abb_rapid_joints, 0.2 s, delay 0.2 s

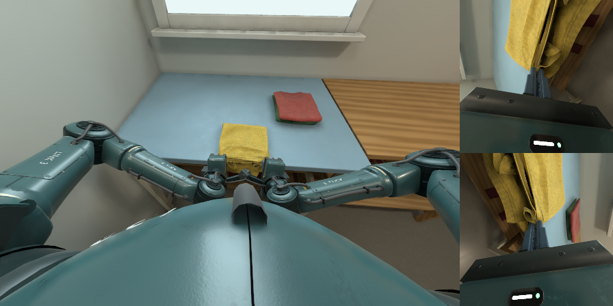R joints 66 34 -111 131 -3 -94 19, 407 -88 34, 83 5 -55, 55 -5 83, 4. L joints 67 26 -111 127 0 -98 21, 407 60 33, 84 -2 -55, -55 -4 -83, 3. Torso joints 355. Base. Head 5 52. Camera 104 7 476, 61 5 -79, 9 -100 0
T_ROB_R: MoveAbsJ [66.0,33.5,-110.5,131.0,-3.0,-93.9,19.4], vmax, fine, tool0;
T_ROB_R: g_MoveTo 3.5;
T_ROB_L: MoveAbsJ [67.0,26.0,-110.7,127.3,0.5,-98.4,20.8], vmax, fine, tool0;
T_ROB_L: g_MoveTo 3.5;
Set_torso [355.0];
Set_base [0.0,0.0,0.0];
Set_head [5.1,51.9];

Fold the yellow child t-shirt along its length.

T_ROB_R: MoveAbsJ [63.6,32.2,-113.9,130.2,-11.8,-97.4,21.5], vmax, fine, tool0;
T_ROB_R: g_MoveTo 0.0;
T_ROB_L: MoveAbsJ [65.0,24.4,-114.4,126.6,-7.2,-101.9,22.8], vmax, fine, tool0;
T_ROB_L: g_MoveTo 0.0;
Set_base [0.1,0.0,0.0];
